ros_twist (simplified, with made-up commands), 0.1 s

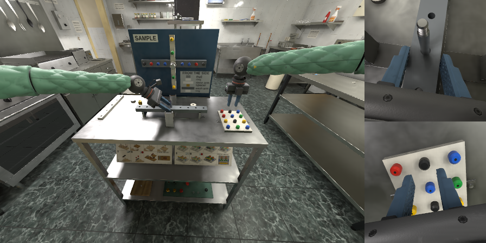R 787 -292 76, 0 0 -100, -3 -100 0, 32. L 770 86 65, 12 -72 -69, -98 4 -21, 43. Camera 150 0 430, 80 1 -61, 1 -100 0

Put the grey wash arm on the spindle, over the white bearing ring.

right_twist: {linear: {x: -0.002, y: 0.004, z: 0.002}, angular: {x: 0.00, y: 0.00, z: 0.00}}
right_gripper: {position: 0.032}
left_twist: {linear: {x: 0.000, y: -0.001, z: -0.009}, angular: {x: 0.00, y: 0.00, z: 0.00}}
left_gripper: {position: 0.034}
